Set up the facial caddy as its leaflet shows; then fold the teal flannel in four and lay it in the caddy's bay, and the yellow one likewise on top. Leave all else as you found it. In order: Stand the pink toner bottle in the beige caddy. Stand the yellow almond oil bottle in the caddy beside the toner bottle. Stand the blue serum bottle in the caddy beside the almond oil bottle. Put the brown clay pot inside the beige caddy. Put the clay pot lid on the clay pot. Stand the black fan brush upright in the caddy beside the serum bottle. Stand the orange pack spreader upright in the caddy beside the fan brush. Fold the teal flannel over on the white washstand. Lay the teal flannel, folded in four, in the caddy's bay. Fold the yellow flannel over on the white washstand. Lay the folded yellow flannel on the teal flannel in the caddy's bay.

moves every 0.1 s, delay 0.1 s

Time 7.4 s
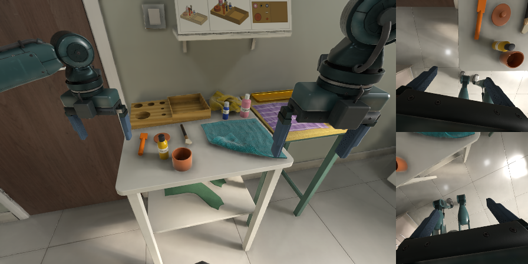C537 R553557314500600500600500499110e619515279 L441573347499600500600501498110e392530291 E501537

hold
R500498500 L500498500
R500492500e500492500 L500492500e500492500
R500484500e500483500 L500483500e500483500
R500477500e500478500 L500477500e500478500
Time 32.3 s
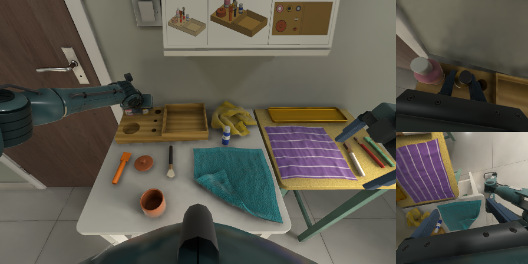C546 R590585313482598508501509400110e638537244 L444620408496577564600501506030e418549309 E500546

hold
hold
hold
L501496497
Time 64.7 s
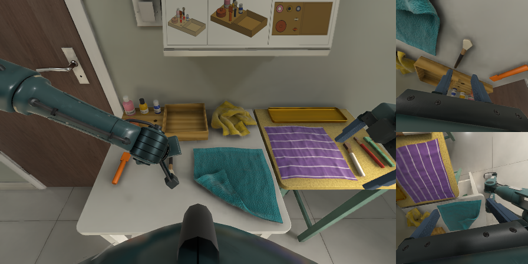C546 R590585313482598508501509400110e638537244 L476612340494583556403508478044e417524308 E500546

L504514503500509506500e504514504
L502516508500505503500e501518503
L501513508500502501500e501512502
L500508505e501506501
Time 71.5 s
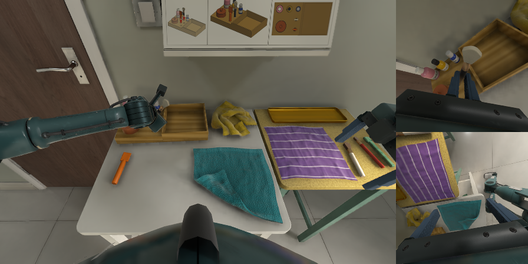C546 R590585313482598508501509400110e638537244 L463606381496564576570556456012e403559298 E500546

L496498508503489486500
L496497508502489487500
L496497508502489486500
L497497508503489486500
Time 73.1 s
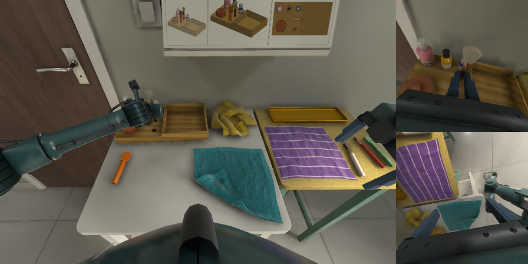C546 R590585313482598508501509400110e638537244 L457608392495557582600500506012e405570295 E500546

hold
hold
hold
hold
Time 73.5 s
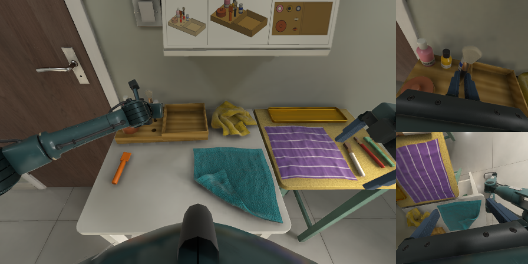C546 R590585313482598508501509400110e638537244 L457608392495557582600500506012e405570295 E500546

L500503500
L500507501500500501500
L500509501
L500509500
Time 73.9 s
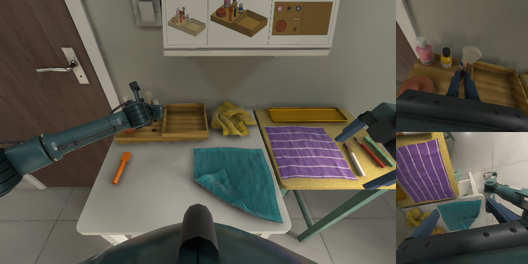C546 R590585313482598508501509400110e638537244 L457610392495557582600501506012e406571295 E500546

L501511500
L500514500
L500514499
L500511499
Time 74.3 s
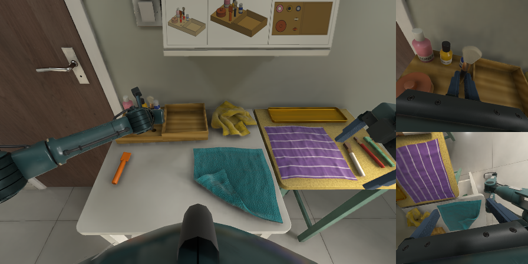C546 R590585313482598508501509400110e638537244 L457616392495556582600501506012e407573294 E500546

hold
L500502500499500500500
hold
hold
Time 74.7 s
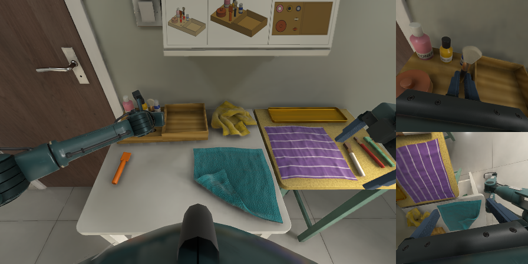C546 R590585313482598508501509400110e638537244 L457618392495557582600501506012e408574294 E500546

L500500499500500500510
L500500499500500500508
hold
hold
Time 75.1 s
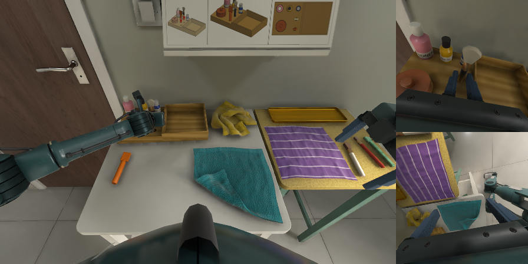C546 R590585313482598508501509400110e638537244 L457618392495557582600501506020e408574294 E500546

L500499500
L500496496
L500492490
L501486481
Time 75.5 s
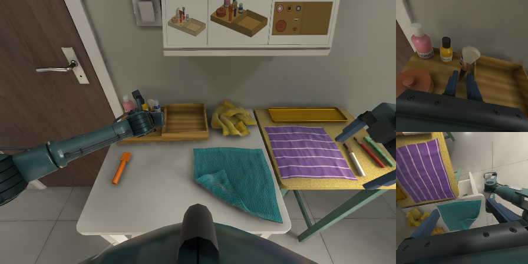C546 R590585313482598508501509400110e638537244 L457616390495557582600501506020e407574294 E500546

L501480474499500500527e484492493
L499481471495500500500e484487495
L496486473490500501500
L494494479485501501500
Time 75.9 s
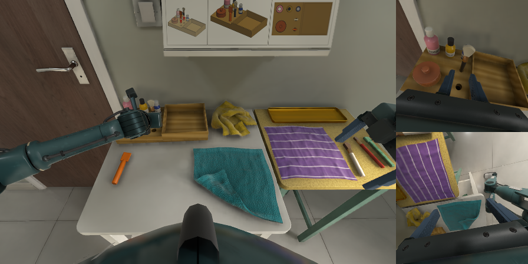C546 R590585313482598508501509400110e638537244 L457609379495561579600501506039e401571291 E500546

L492501486482501501500
L491504490482500501500
L491504490482500500500
L491504489481501500500
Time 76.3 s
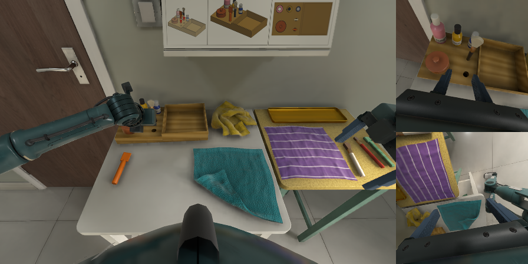C546 R590585313482598508501509400110e638537244 L454609372494579561600504504047e398566292 E500546

L491504489481501501500
L491503490482501501500
L491503489481501500500
L491502489481501500500
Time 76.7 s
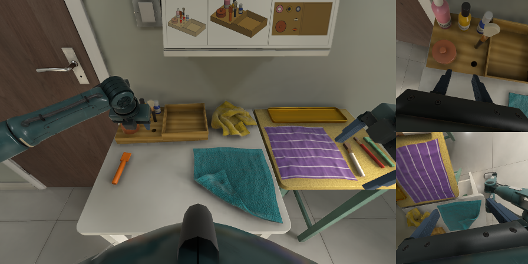C546 R590585313482598508501509400110e638537244 L450611367495593536600505501047e399563294 E500546

L491502489482501501500
L491502489482501501500
L491502488482501500500
L491502488482501500500
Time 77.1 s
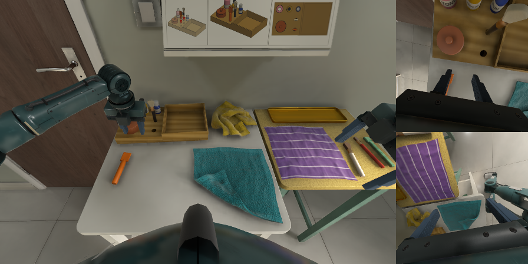C546 R590585313482598508501509400110e638537244 L446612362495600508600505498047e403561298 E500546

L491502489482501500500
L491501489481501500500
L491501488481501500500
L491500488482501500500
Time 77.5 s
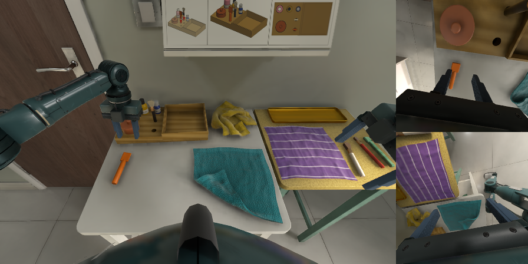C546 R590585313482598508501509400110e638537244 L442613357496598479600503495047e408559301 E500546

L490500489482501500500e516494510
L491501489482501500500e518491511
L492501488483501500500e517491509
L493507486486501500500e512496505
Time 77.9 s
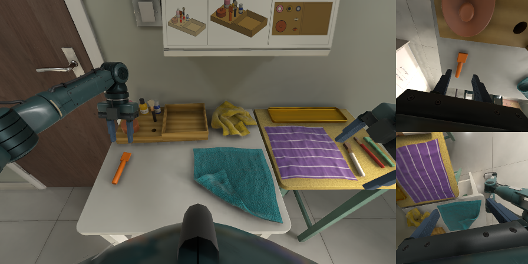C546 R590585313482598508501509400110e638537244 L438613352496588453600501493047e415557306 E500546

L494513485491500500500e503504500
L496514487495500500500
L498511491
L499506496
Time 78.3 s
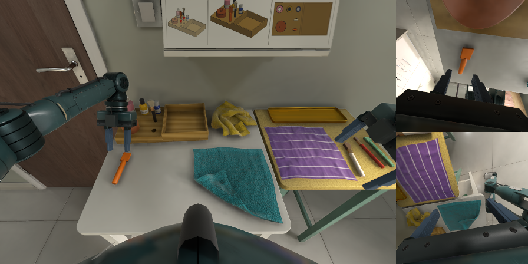C546 R590585313482598508501509400110e638537244 L436618346496582443600500493047e418558307 E500546

hold
hold
hold
hold
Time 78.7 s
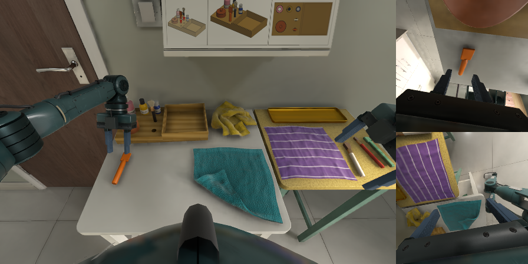C546 R590585313482598508501509400110e638537244 L436619345496582443600500493047e417559306 E500546

hold
hold
L501504497
L501509493500500500481
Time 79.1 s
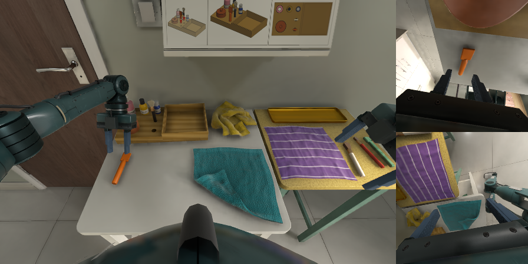C546 R590585313482598508501509400110e638537244 L436619345496582443600500493047e417559306 E500546

L500515489
L499519486
L499521485
L500519487
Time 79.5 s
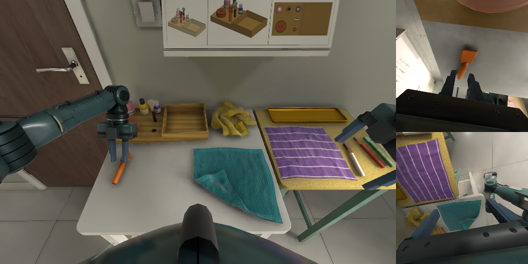C546 R590585313482598508501509400110e638537244 L436626340496582443600500493028e413562303 E500546

L500514489
L500510492
L499505496
L500502499
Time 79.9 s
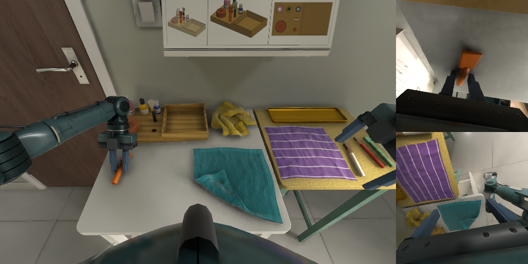C546 R590585313482598508501509400110e638537244 L436632336496582443600500493028e410566301 E500546

hold
L500501500500500500482
hold
hold
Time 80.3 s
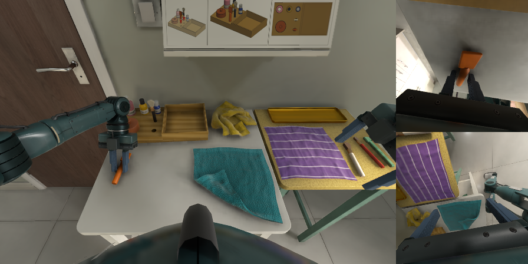C546 R590585313482598508501509400110e638537244 L435632336496582443600500493023e410566300 E500546

hold
hold
hold
L500496500
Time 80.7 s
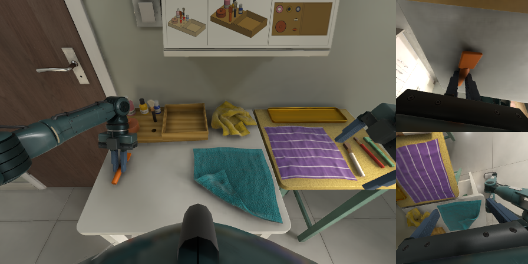C546 R590585313482598508501509400110e638537244 L436632336496582443600500493016e410566300 E500546

L500489500500500500490
L500476500e491485501
L501466501501500500500e488475503
L502466505505500500500e487471502
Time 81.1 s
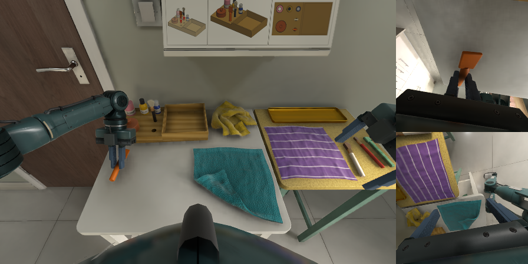C546 R590585313482598508501509400110e638537244 L436624336495582444600500493016e408563300 E500546

L505472509509500500500e488475499
L507483513513499500500e489484496
L509493516516499500500
L509497517518499500500
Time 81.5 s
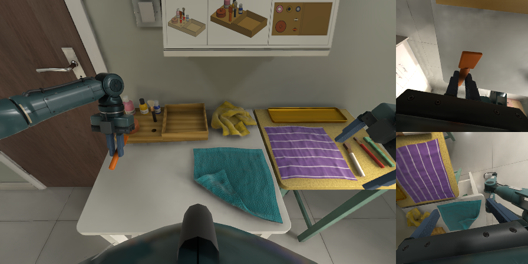C546 R590585313482598508501509400110e638537244 L438614340496591458600502493016e403552300 E500546

L509497517519498500500
L509497517518498500500
L509497518518499500500
L509497518518499500500
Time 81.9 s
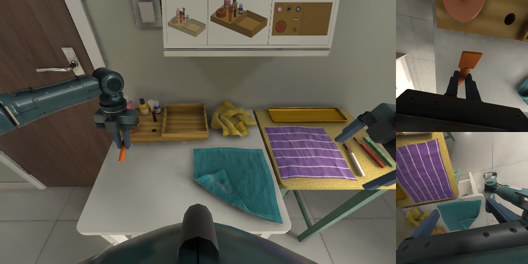C546 R590585313482598508501509400110e638537244 L442613348496599484600504496016e399551298 E500546

L509497517518499500500
L510497517518499500500
L509496517518499500500
L509495517518499500500
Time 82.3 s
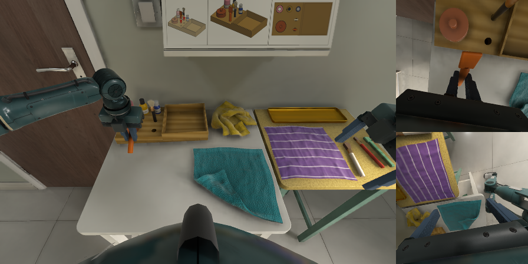C546 R590585313482598508501509400110e638537244 L446611356495599512600505499016e396550296 E500546

L509495517518499500500
L509495517518499499500
L509495517518499499500
L509495516519499499500
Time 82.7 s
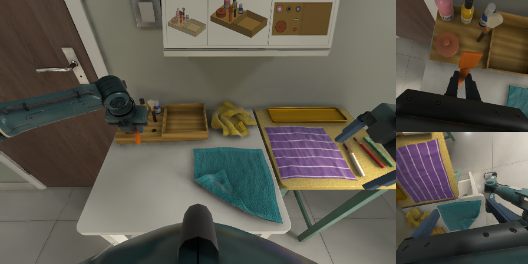C546 R590585313482598508501509400110e638537244 L450609364495592539600504502016e395551295 E500546

L510494516519499499500
L509493517518499499500
L509494517518499499500
L509493516518499500500
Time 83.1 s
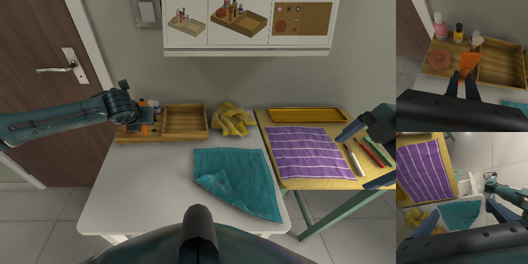C546 R590585313482598508501509400110e638537244 L454606371495577563600502505016e395554294 E500546

L509494515518499500500
L508500513515499499500
L505507509511500499500e505511500
L502510505506500500500e503506500
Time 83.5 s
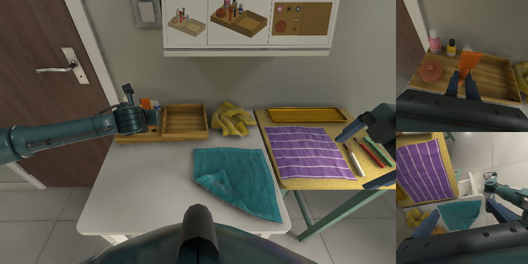C546 R590585313482598508501509400110e638537244 L458605377495560580600500506016e397560294 E500546

L501510502
L500506500
L500502499500500500500
hold
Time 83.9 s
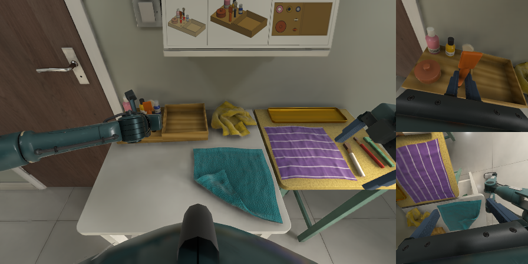C546 R590585313482598508501509400110e638537244 L458609378495557582600500506016e399562294 E500546

hold
hold
hold
hold
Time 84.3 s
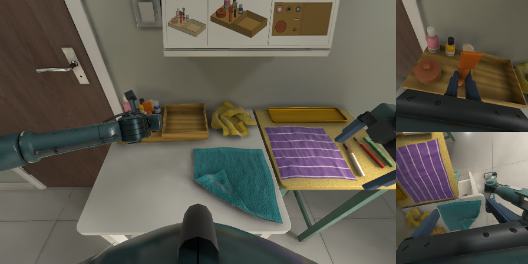C546 R590585313482598508501509400110e638537244 L458609378495557582600500506016e399562294 E500546

L500503501
L500507501
L500510501
L500510501
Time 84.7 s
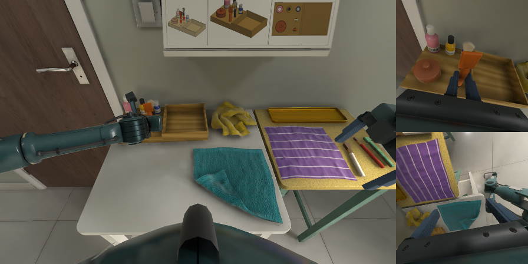C546 R590585313482598508501509400110e638537244 L458611378495557582600500506016e399563294 E500546

L500512500
L500514499
L500514500501500500500
L500512500
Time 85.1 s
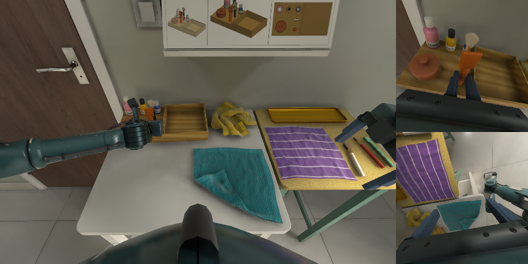C546 R590585313482598508501509400110e638537244 L458616378495557582600500506016e400566293 E500546

hold
hold
L500500500
hold
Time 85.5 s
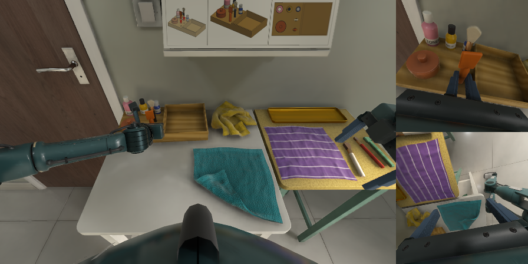C546 R590585313482598508501509400110e638537244 L458619378495556583600500506016e401567293 E500546

R500499500500501500460 L500500500500500500510
R500496500499502500460 L500500500500500500508
R499492501499504499460 L500500499
R496492505498508499460 L500497495
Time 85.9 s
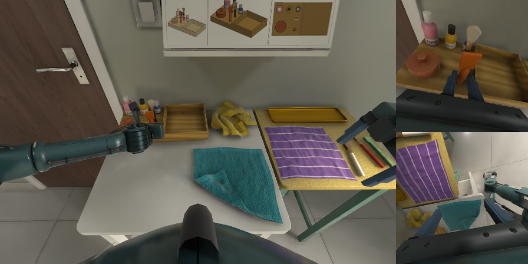C546 R590584313483598508499508400094e638537244 L458619378495556583600500506024e401567293 E500546

R492498508496511499460 L500493490
R485513515495513499460 L501486482e491492497
R479528523496514499463 L503481475499500500510
R476535526496515499500 L506482471496502502500
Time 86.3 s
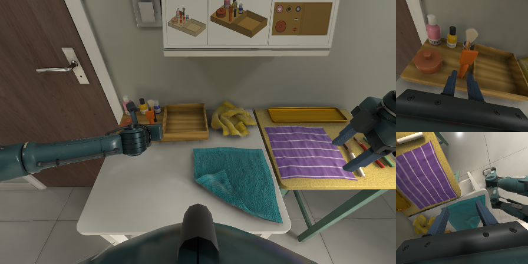C546 R585586319486599505481502402058e637534252 L459614372495556582600500506024e398566292 E500546

R475536526496515498500e486493544 L511486472493504504500
R476536526496515498500e482495545 L516495479489506505500
R476536526497515498500e479500544 L519504487486508506500
R476537526497515498500e477505541 L520508491486509506500
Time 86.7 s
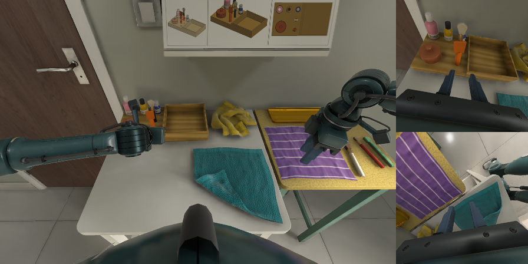C546 R574603330489599501459496409035e630532272 L464610362497567575600506499034e397562292 E500546

R476536526497515498500e472509542 L520508491486508506500
R476535526497515498500e471512538 L520508491485509506500
R478532526497515498500e470514534 L520508491485510505500
R485524523497513498500e474511527 L519509490486510505500
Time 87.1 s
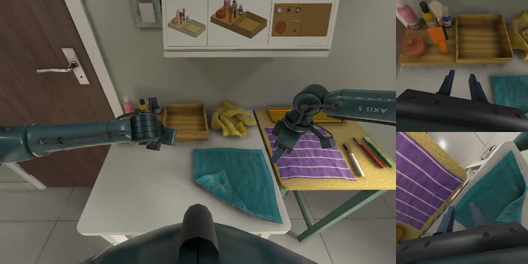C546 R563619341493600497439493421035e618535290 L473614358499581558598513483034e403559299 E500546

R492514521498511498500 L520507490486510504500
R497507514499508499500 L520507490486510503500
R499503508500504499500 L520507490486511503500
L520507490486511503500
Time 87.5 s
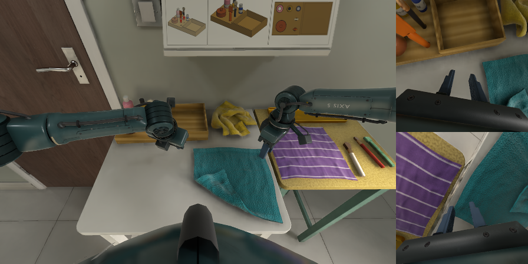C546 R560624349495600495428492431035e608539299 L482617353502592539593513465034e411558304 E500546

R500500501 L520507490486511502500
L520507490486511501500
L520507490486511500500
L520507490486511500500
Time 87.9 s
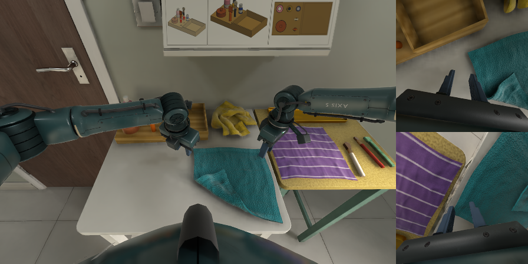C546 R560624349495600495428493431035e608539300 L491620349504598517585506447034e420558308 E500546

L519506491487511500500
R501500500500501500500 L516506498489510500500
L511506504492507500500
R500500500 L506504508496504500500
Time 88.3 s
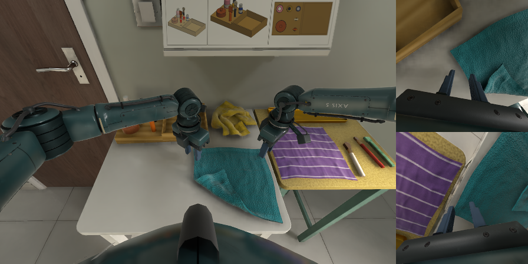C546 R560624349495600495427493432035e608539300 L498623346505600499576496435034e430560310 E500546

L502502509
L500501506500500500500
hold
hold
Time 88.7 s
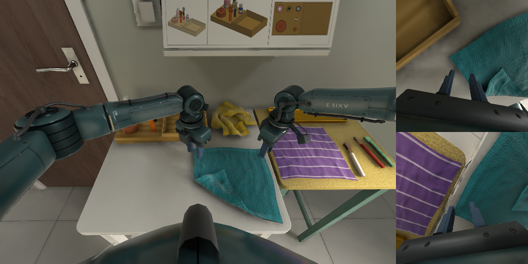C546 R560624349495600495427493432035e608539299 L500624349505600495574493433034e434560311 E500546

hold
hold
hold
hold
